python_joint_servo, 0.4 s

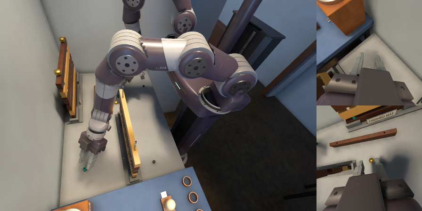R joints 18 32 78 88 -21 -50 3, 352 -220 875, 55 10 -83, -1 -99 -13, 35. L joints -14 72 11 85 79 -35 -31, 537 200 876, 39 48 -79, 64 -75 -14, 35. Torso joints 856. Base. Camera 433 435 1522, -33 -55 -76, -93 30 19
right.servo_j([0.314, 0.551, 1.353, 1.535, -0.360, -0.867, 0.051])
right.gripper.move(0.035)
left.servo_j([-0.241, 1.262, 0.196, 1.484, 1.385, -0.604, -0.547])
left.gripper.move(0.035)
torso.move(0.856)
base.move(0.000, 0.000, 0.000)

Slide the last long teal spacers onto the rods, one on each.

right.servo_j([0.438, 0.918, 1.409, 1.165, -0.344, -1.039, -0.168])
left.servo_j([-0.264, 1.564, 0.142, 1.159, 1.422, -0.621, -0.474])
